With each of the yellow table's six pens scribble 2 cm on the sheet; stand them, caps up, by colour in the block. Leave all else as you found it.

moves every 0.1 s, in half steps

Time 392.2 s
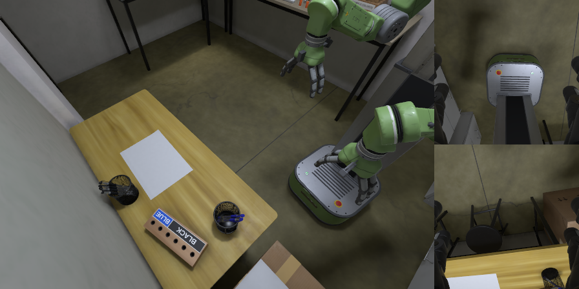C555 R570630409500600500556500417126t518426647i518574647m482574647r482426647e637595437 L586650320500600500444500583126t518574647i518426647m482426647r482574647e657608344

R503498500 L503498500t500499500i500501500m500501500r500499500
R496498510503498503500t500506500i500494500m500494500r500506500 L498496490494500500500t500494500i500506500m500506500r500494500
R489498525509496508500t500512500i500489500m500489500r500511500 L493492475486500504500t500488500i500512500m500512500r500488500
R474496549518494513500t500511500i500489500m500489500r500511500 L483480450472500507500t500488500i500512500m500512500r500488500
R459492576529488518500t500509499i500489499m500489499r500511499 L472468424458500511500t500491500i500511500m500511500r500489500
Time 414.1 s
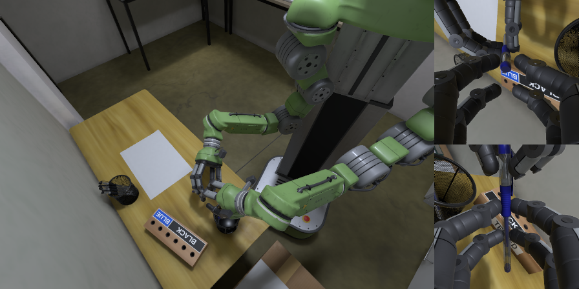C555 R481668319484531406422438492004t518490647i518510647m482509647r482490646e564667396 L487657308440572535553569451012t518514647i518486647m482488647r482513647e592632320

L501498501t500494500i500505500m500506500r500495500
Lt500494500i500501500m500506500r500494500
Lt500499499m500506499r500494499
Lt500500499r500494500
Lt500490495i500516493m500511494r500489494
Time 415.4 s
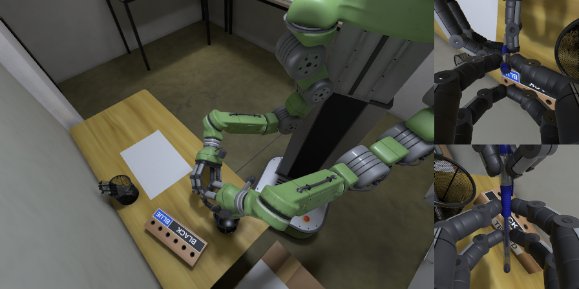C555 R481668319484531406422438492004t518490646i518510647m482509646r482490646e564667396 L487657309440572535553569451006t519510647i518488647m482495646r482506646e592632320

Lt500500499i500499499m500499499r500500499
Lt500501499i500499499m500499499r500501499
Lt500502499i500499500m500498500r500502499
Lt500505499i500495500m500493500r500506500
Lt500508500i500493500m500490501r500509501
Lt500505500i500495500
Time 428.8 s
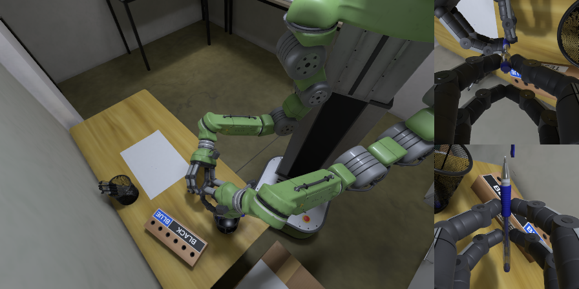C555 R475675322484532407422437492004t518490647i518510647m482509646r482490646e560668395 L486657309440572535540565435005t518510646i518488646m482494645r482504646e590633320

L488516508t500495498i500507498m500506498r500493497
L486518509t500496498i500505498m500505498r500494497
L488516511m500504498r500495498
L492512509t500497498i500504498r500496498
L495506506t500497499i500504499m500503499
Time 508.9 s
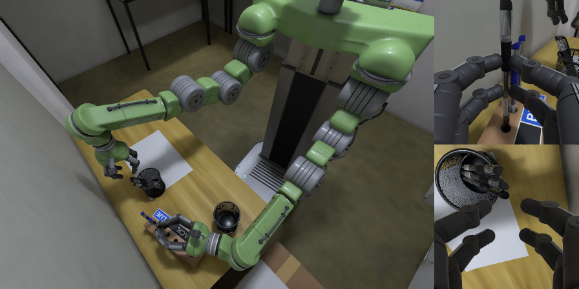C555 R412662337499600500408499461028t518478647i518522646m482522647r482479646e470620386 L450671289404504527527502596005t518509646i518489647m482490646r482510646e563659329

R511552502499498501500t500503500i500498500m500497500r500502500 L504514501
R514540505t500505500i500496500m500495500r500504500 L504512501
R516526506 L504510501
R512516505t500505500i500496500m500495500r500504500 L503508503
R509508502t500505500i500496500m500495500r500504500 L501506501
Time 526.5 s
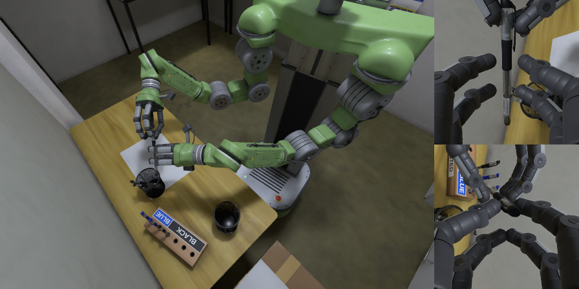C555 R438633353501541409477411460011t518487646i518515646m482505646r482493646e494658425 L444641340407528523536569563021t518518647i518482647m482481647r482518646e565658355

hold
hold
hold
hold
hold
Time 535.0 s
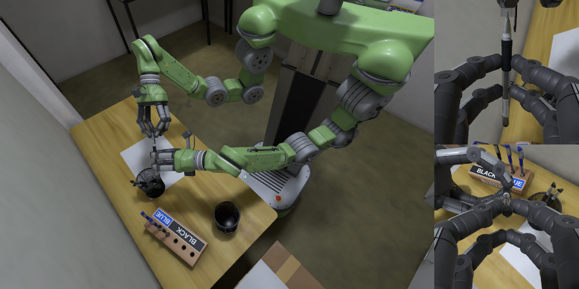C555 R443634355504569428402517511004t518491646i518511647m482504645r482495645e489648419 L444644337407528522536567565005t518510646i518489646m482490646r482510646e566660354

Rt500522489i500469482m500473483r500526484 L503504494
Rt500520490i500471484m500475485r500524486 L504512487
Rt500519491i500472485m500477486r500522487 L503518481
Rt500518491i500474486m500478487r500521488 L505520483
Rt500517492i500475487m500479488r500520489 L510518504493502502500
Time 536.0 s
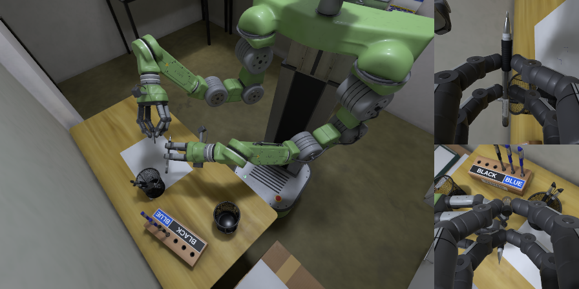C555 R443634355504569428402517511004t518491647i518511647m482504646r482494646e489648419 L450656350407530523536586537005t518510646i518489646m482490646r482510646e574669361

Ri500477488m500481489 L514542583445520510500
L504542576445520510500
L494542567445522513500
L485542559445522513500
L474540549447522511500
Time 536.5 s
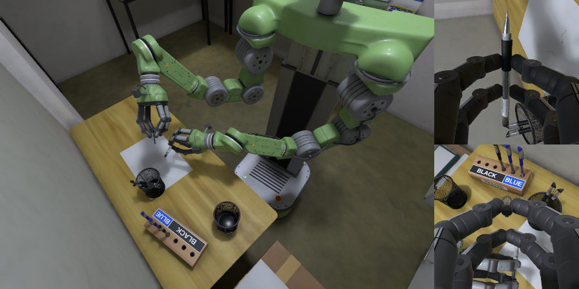C555 R443634355504569428402517511005t519491647i518511647m482504646r482494646e489648419 L449669372409533524527593476005t518510646i518489646m482490646r482510646e578676368

L465542541445522510500
L455542532445522513500
L445542523445522513500
L434540513445522513500
L428540505447522511500
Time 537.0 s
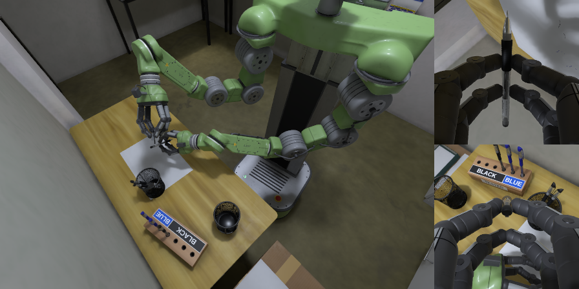C555 R443634355504569428402517511005t519491647i518511647m482504646r482494646e489648419 L433681378410536525508570429005t518510646i518489646m482490646r482510646e566676369

L432542498455520511500
L443540494465514509500
L467534492479508505500
L488524492
L498514490
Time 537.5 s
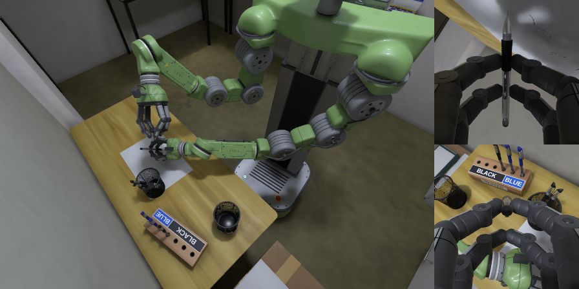C555 R443634355504569428402517511005t519491647i518511647m482504646r482494646e489648419 L422690377411537526497553415005t518510646i518489646m482490646r482510646e555674368

L498504487
L492502490
Rt499516492i501477488r500518490 L487500496
Ri501477488 L487500496
Ri501477488 L491500492
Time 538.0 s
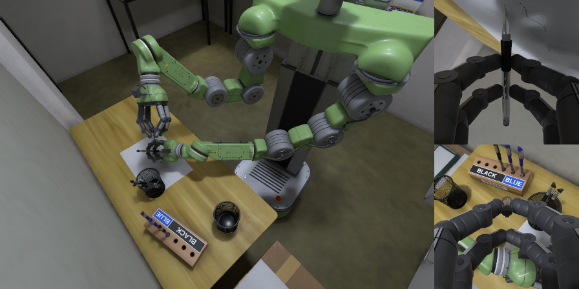C555 R443634355504569428402517511005t518491647i518511647m482504646r482494646e489648419 L419691375411537526498553415005t518510646i518489646m482490646r482510646e552672367

Ri501477488 L498500485
Ri501477488 L500500482
Ri501477488 L496498486
Ri501477488 L490498491
Ri501477488 L490490493
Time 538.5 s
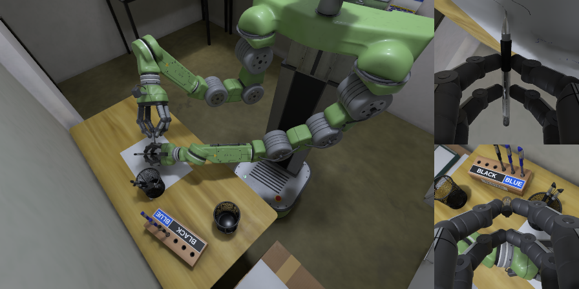C555 R443634355504569428402517511005t518491647i518511647m482504646r482494646e489648419 L417691371411537526498553415005t518509646i518489646m482490646r482510646e550671366

Ri501477488 L497480497501498499500
Ri501477488 L521466503513494498500
Ri501477488 L548456506525490496500
Ri501477488 L570452506536484492500
Ri501477488 L582450507548478489500
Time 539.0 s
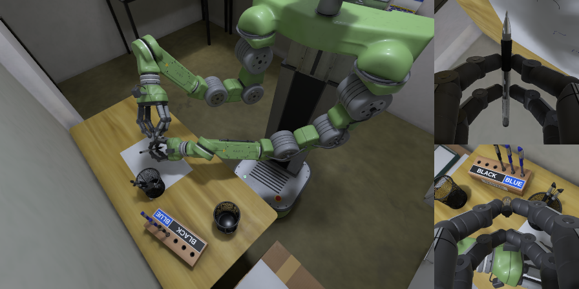C555 R443634355504569428402517511005t518491647i518511647m482504646r482494646e489648419 L425682372410537525506567426005t518510646i518489646m482490646r482510646e557673367

Ri501477488 L582452501553478489500
L575452492556478489500
L564454483556478489500
L554452476556478489500
L545452465556478489500
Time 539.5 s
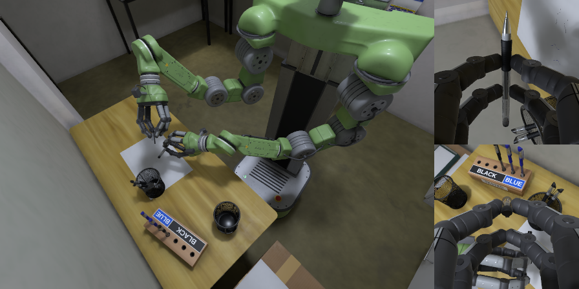C555 R443634355504569428402517511005t518491647i518511647m482504646r482494646e489648419 L444670369409534524527592471005t518510646i518489646m482490646r482510646e573675367

L536452457558480490500
L524452446556480489500
L512452438556480489500
L504454430556480489500
L495454422555480490500
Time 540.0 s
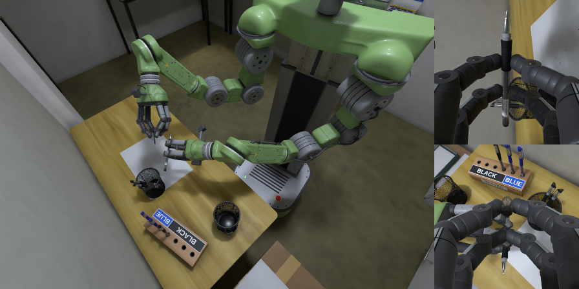C555 R443634355504569428402517511005t518491647i518511647m482504646r482494646e489648419 L449656351408531523537587533005t518510646i518489646m482490646r482510646e574669362

L486454417552480490500
L482458416549482490500
L482468433538486494500
L488478454525490496500
L495488479
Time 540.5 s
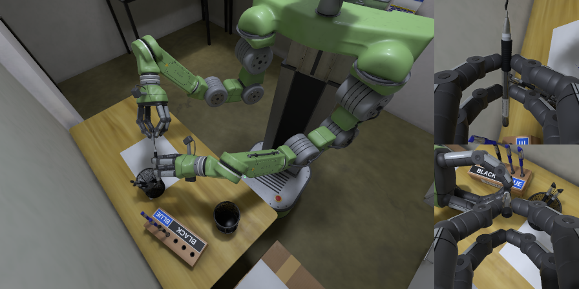C555 R443634355504569428402517511005t518491647i518511647m482504646r482494646e489648419 L444648334407528522536567565005t518510646i518489646m482490646r482510646e566661353

L501494496503498500500
hold
hold
R503502494t500514493i501480490m500484491r500516491
R504506490t500511495i501484493m500488494r500512494
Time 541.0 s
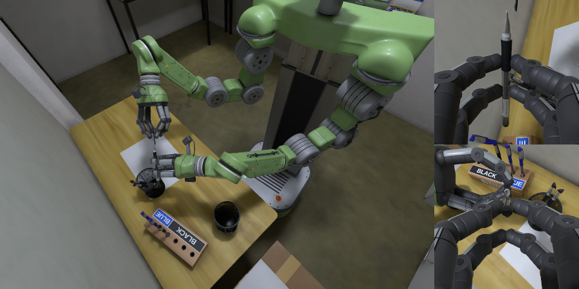C555 R443634354504569428402517511005t518491647i518511647m482504646r482494646e489648419 L444648334407528522536566566005t518510646i518489646m482490646r482510646e566660353

R504510487503500500500t500509497i501487495m500491496r500509496
R505514483t500507497i501489496m500493497r500507497
R505516480i501490497m500494498r500505498
R503516481t500506498i501491497m500495498r500504498
R504512487i501492497m500496498
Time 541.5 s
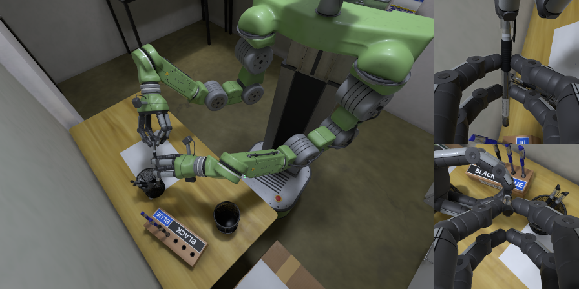C555 R444639349504570429402517511006t518490647i518512648m482505646r482493646e489651417 L444648333407528522536566566005t518510646i518489646m482490646r482510646e566660353

R502508491t501504498r500503498
Ri501493497m500497499r500503499
R504500498
Rt500505498r500503499
Ri501494498m500497499
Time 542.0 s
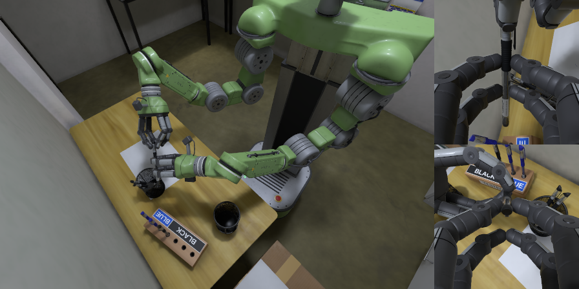C555 R444640349504570429402517512006t519490647i518512647m482505646r482492646e489652416 L444648334407528522536566566005t518510646i518489646m482490646r482510646e566660353

Rt500507497i501490496m500493497r500507497 Lt500482491i500526486m500524487r500475485
Rt500517492i501476488m500480489r500520490 L503498503t500473484i500538475m500536476r500463474
Rt500527484i501462475m500466476r500534477 L502494504t500470480i500542469m500541470r500459468
Rt500533479i501455466m500460467r500540469 L503490508t500469480
L502486513i500542469
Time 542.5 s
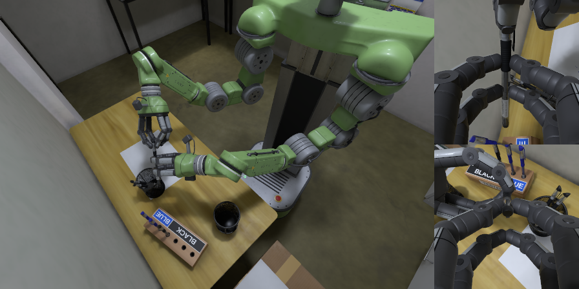C555 R444639349504570428402517512003t519492646i518511646m482503645r482494645e489652416 L444647334407529522536566566003t518508646i518489646m482490646r482509645e566660353

Rt500531480m500461468 L502482515t500470481i500543469
L502480518
Ri501456468 L501478520
L501474523
hold
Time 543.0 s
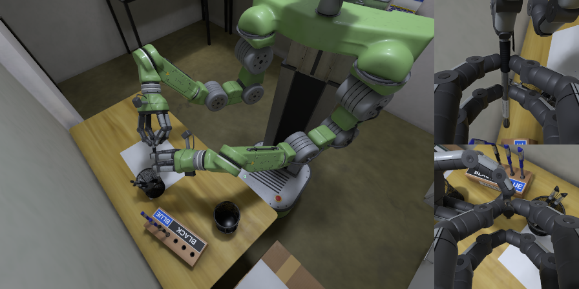C555 R443638350503569428402517512003t518492646i518511646m482503645r482494645e489651417 L444645337407530521536566566003t518508646i518489646m482491646r482509645e566659354

Lm500541469r500460470
hold
hold
L501492501t500475485i500538475m500536476r500465477
L503500494t500478487i500534479m500532480r500469481
L503500494t500480489i500531482m500529483r500472484
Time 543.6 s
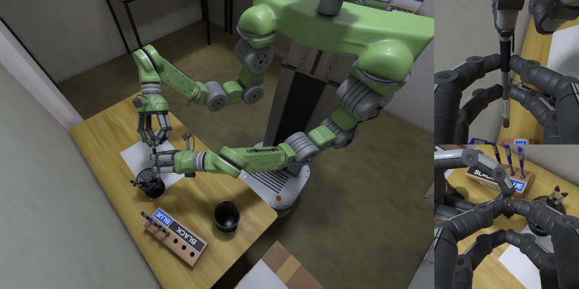C555 R444639349503569428402517512003t518492646i518511646m482503645r482494645e489652417 L444646336407529521536566566004t518508646i518489646m482490646r482509645e566660354

Lt500482490i500528484m500527485r500475486
Lt500483491i500526486m500525486r500476487
Lt500484492i500525487m500524488r500477488
Rt500524486i500464478m500469478r500531479 Li500523488m500522489r500478489
R503502497t500509496i500486494m500488494r500512494 Lt500485493i500523489r500479489
R504500498t500499500i500500501m500501500r500499500 Li500522489m500521489
Rt500499500i500501500 Lr500479490
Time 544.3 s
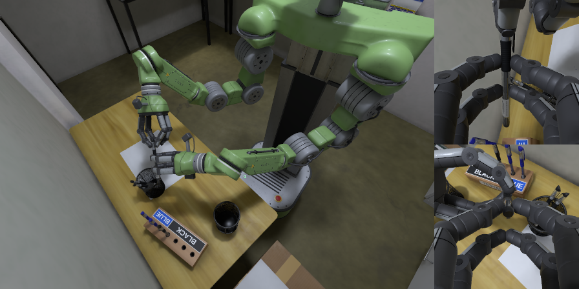C555 R444639349504570428402517512007t518490646i518513647m482505646r482493646e489652416 L444646335407529522536566566005t518509646i518489646m482490646r482510646e566660353

R503500500t500498500i500501500m500501500r500499500
R503496503t500498500i500501500m500501500r500499500e491502498 Lm500521490r500480490e499498499
R502490510t500494500i500505500m500507500r500494500 Li500521490
R502482518t500488500i500511499m500514500r500488500 Lt500485493m500520490
R503474524t500490500i500509499m500514500
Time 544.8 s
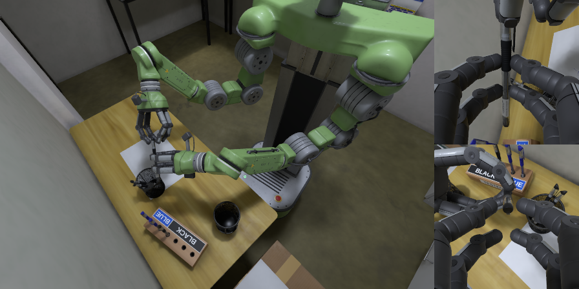C555 R443636352504570428402517511023t518481646i518520647m482514646r482485646e488650417 L444646336407528522536566566005t518509646i518489646m482490646r482510646e566660353

R502476521i500504500m500510501r500491501
R502484515t500499500
R502492507
R503496503m500501500
Rm500501500
hold
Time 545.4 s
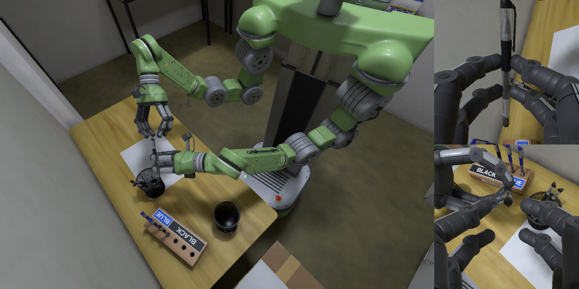C555 R443634355504570429402517511028t518478646i518522647m482521647r482479646e489647419 L444646336407528522536566566005t518509646i518489646m482490646r482510646e566660353

L506498500
R499498501499498504500 L512496492504500501500
R494498500499498510500 L522494482513498501500
R487504496502496521500 L536496463524494503500
R478512488504492531500 L547498442533492505500
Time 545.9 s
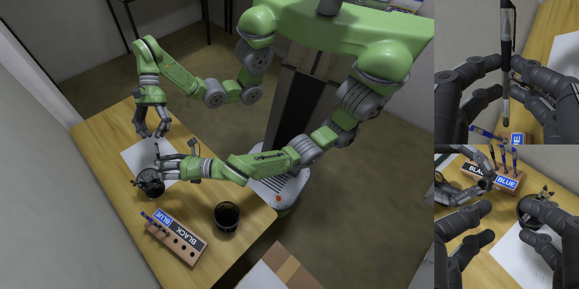C555 R440635354498571429401506509028t518478646i518522647m482522647r482479647e488649418 L450645330406524522533558575005t518510646i518489646m482490646r482510646e569661352

R465522473510490539500 L549506428538492505500
R454534461518488543500e487518464 L545516417541494505500
R448540456529488537500e491494457 L535528410543494506500
R445542456538488529500e484476446 L526536408541494505500
R447538457546486517500 L517544410537496504500
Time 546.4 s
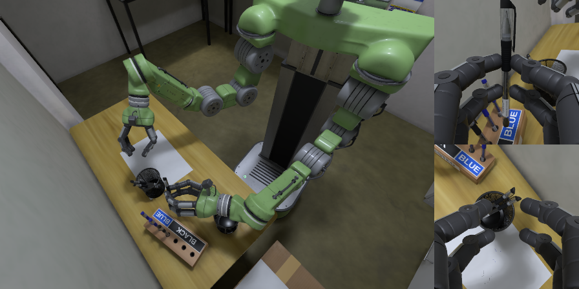C555 R426645344482583447403475493028t518478646i518522647m482522647r482479647e483650407 L459652306403511524526526593005t518509646i518489646m482490646r482510646e574663344

R451536459551486506500 L508550410531498504500
R456530463552488496500 L501552415529498504500
R460526467550488489500 L496552424527498503500
R469520475546490485500 L496550442520498502500
R476516481539490487500 L495540461513498501500
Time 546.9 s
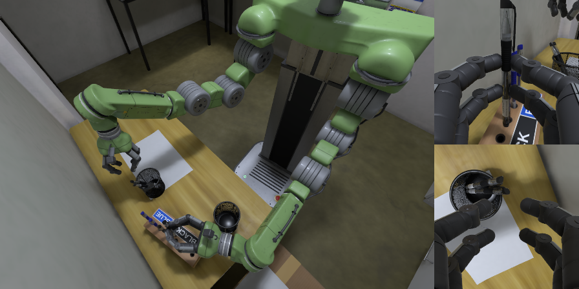C555 R415654335495599489404492472028t518478646i518522647m482522647r482479647e473628389 L458666286403502525525504597005t518509646i518489646m482490646r482510646e570662331

R485508487528492490500 L495528479507498501500
R493502493517496493500 L496516496
Re497458492 Li500520491e496502499
R503498503 L500498503500500500500
hold
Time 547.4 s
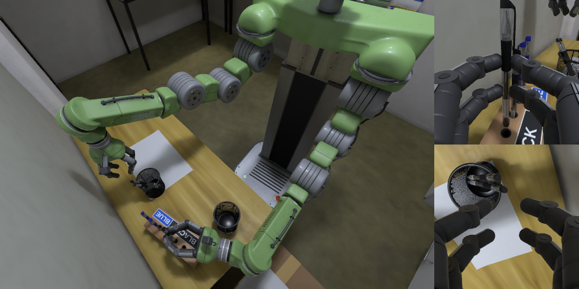C555 R413655334499600499405499469028t518478646i518522647m482522647r482479647e469615383 L457669284403501524524502597005t518509646i518489646m482490646r482510646e568662328

R503502503500500500500
hold
hold
hold
hold
R506498503
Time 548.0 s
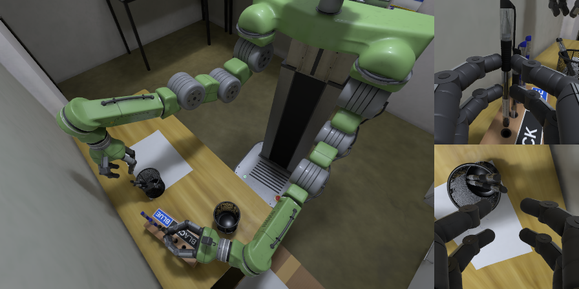C555 R413655334499600499405499469028t518478646i518522647m482522647r482479647e469615383 L457669284403501524524502597005t518509646i518489646m482490646r482510646e568662328

R506498503 L503498503
hold
hold
hold
R503506503500498500500 L501500501
R503518503500494500500 L503502500
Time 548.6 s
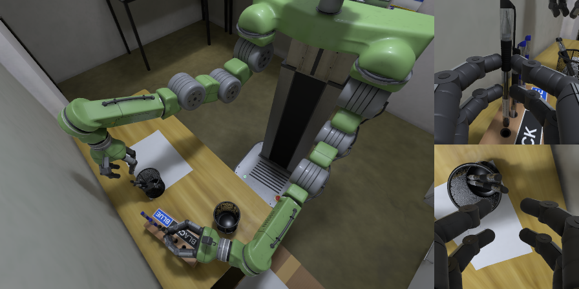C555 R413656334500600499405499468028t518478646i518522647m482522647r482479647e469616383 L457670284403501524524502597005t518509646i518489646m482490646r482510646e568662328

R501536501500488500500 L503508500
R500548500500484500500 L503512500
R503554503500484500500 L504512501
R509552505500486500500t500502500i500497500m500497500r500503500 L504512501
R513540506500492500500t500504500i500495500m500495500r500505500 L503512503
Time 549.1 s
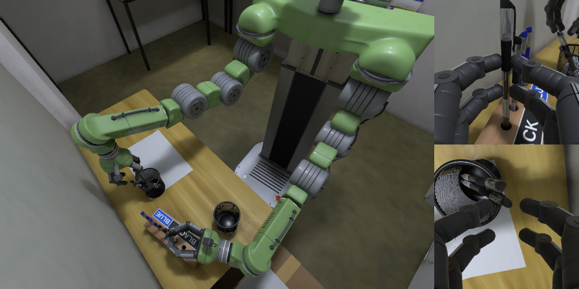C555 R414670335500600500410500456026t518479646i518521647m482521647r482480647e470627384 L458673284403501524524502597005t518509646i518489646m482490646r482510646e568663328

R513528506500496500500i500495500m500495500 L501510501
R512516505t500504500i500495500m500495500r500505500 L501508501
R510508504t500504500i500494500m500495500r500505500 L501504501
R507504504t500504500i500494500m500495500r500505500
Rt500504500i500494500m500495500r500505500
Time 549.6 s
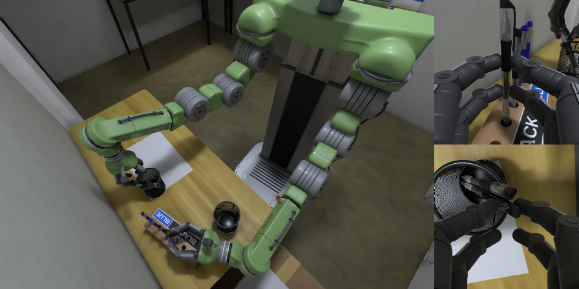C555 R415673335500600500411500455013t518485646i518514647m482513647r482487647e472632385 L457675284403501524524502597005t518509646i518489646m482490646r482510646e568663328

Rt500499500i500499499m500495500r500505500 L504498501
Rm500495500r500505500
Ri500500499m500495500r500505500
Rm500495500r500505500
Rt500502500i500496499m500497499r500502499
Rt500505499i500492497m500494497r500505497 Lt500484492i500519491r500479489
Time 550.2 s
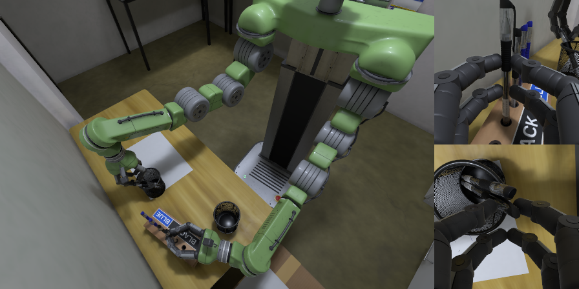C555 R415673335500600500411500455014t518484646i518514647m482507647r482493647e472631385 L457675284403501524524502597005t518509646i518489646m482490646r482510646e568664328

hold
Rt500505498i500492497m500494497r500506497
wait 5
R501498501
hold
R503498500
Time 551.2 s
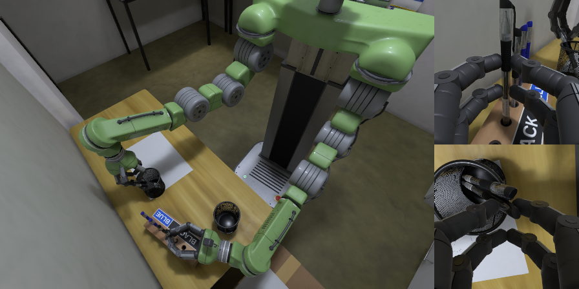C555 R415673335500600500411500455011t518486646i518513646m482506646r482493646e471631385 L458675284403501524524502597005t518509646i518489646m482490646r482510646e568664328

hold
hold
hold
R504496504 L501502501
R509494505 L501508501
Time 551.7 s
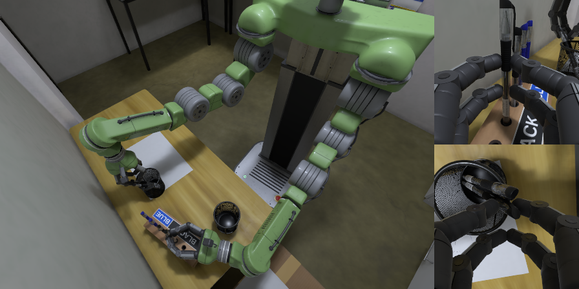C555 R415673335500600500411500455011t518486646i518513646m482506646r482493646e472631385 L457675284403501524524502597005t518509646i518489646m482490646r482510646e568664328

R513490506 L503514500
R519488509 L504518501
R523484513 L503520503
R528482514 L503518503t500488494i500515494m500515493r500484492
R532478515 L503510500t500496498i500505498m500506498r500494498
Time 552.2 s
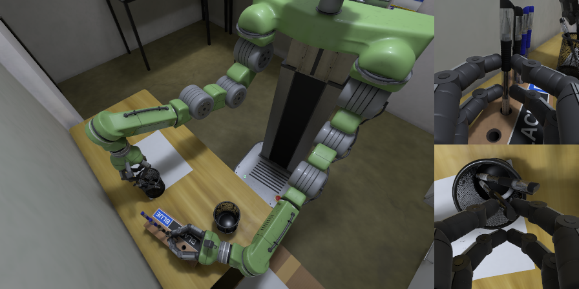C555 R420670338500600499411499455009t518486646i518511646m482506646r482493646e475631387 L457680284403501524524502597005t518509646i518489646m482490646r482510646e567665327

R532472518 L503506500t500501500i500499500m500499500r500501500
R528462520496500502500i500496499 Lt500501500i500499500m500499500r500501500
R522452523489500503500 Lt500502500i500498500m500499500r500502500
R514444529481502507500 L507496501t500502500i500498500m500498500r500502500
R505442534475504507500 L513494501t500506500i500495500m500495500r500505500
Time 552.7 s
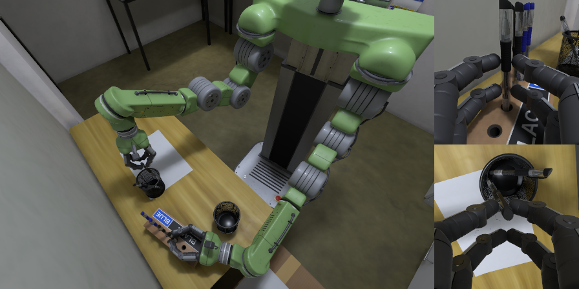C555 R426659343496599491411492456008t518486646i518510645m482506646r482493646e482629395 L458681284403501524524502597010t518512647i518486647m482488647r482513646e567665327

R499446534471504509500 L524488497499500501500i500496500m500495500r500505500
R498450536467504510500 L535478497497500500500
R503454535465502512500 L538460502492500500500
R509456535465498512500e512540543 L536442514484500499500t500502500i500498500m500497500r500503500
R514460529467488513500e503552535 L528426531474500498500t500504500i500496500m500495500r500505500e526496531
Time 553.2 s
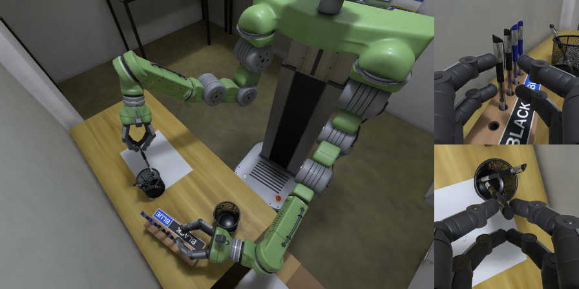C555 R426644352485589457413468463008t518486646i518510646m482506646r482493646e487636409 L467671285403504524524511597021t518518647i518481647m482482647r482518646e574667331

R517468520468478514500e497552530 L518416543467500497500t500504500r500504500e520484537
R519476512468466517500 L506412556463500496500
R523482504468458520500 L500418565462502495500
R523482502469456523500 L494422573459504495500
R524484500469458526500 L490430577459506495500
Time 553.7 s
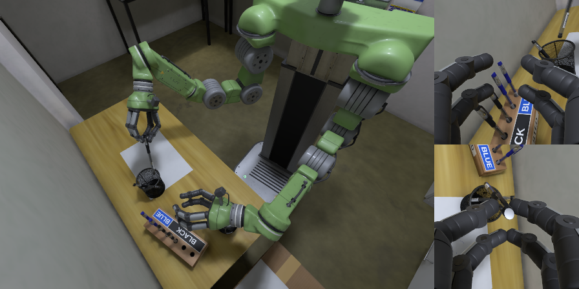C555 R432638354490569429437440451009t518486646i518510646m482506646r482493646e487649417 L467649302404517521526543586027t518522647i518478647m482478647r482522646e578664342

R524482500468460530500 L484438583462506495500
R523482502466462531500 L480446587462506495500
R521484500468468530500 L476456592462506495500
R518486500473474527500 L472462593463508496500
R516490501480480519500 L472470588467508495500
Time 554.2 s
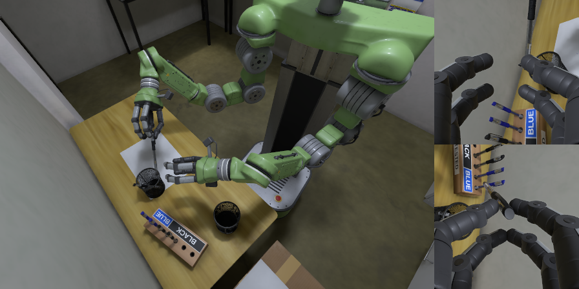C555 R437633353499545411471414457009t518486646i518510646m482506646r482493646e488661423 L460637327406528518533569564028t518522647i518478647m482478647r482522646e574660351

R511494499486488512500 L477480576473506494500
R507496498493494507500e494516500 L484486556480506498500e491492513
L489492536487504499500
Rt500505499i500497500 L495496517
hold
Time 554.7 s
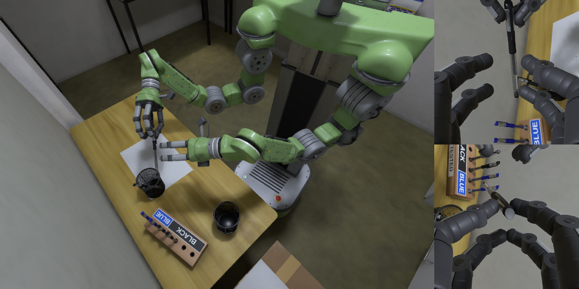C555 R438633353501541409477411460009t518486646i518511646m482506646r482493646e488664424 L456635337407533517537576553028t518522647i518478647m482478647r482522646e571658356

hold
Ri500494498m500494498r500507498
hold
hold
hold
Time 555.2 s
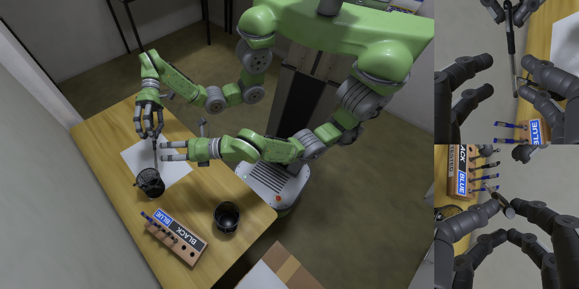C555 R438633353501541409477411460008t518487646i518511647m482506646r482494646e488664424 L456635337407533517537576553028t518522647i518478647m482478647r482522646e571658356

L504500498
R503498500
L503498500
hold
hold
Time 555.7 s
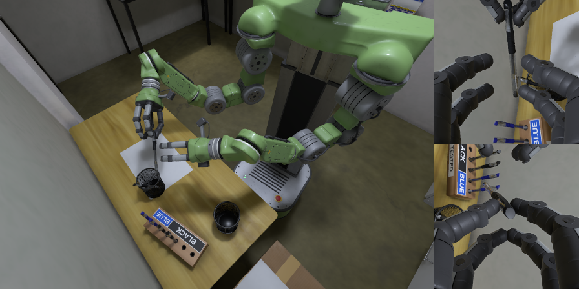C555 R438633353501541409477411460008t518487646i518511647m482506647r482494646e488664424 L456635337407533517537576553028t518522647i518478647m482478647r482522646e571658356

R503498500
hold
hold
hold
hold
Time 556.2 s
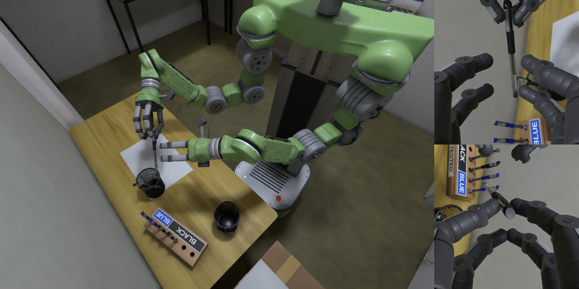C555 R438633353501541409477411460008t518487646i518511647m482506646r482494646e488664424 L456635337407533517537576553028t518522647i518478647m482478647r482522646e571658356

hold
hold
hold
hold
hold
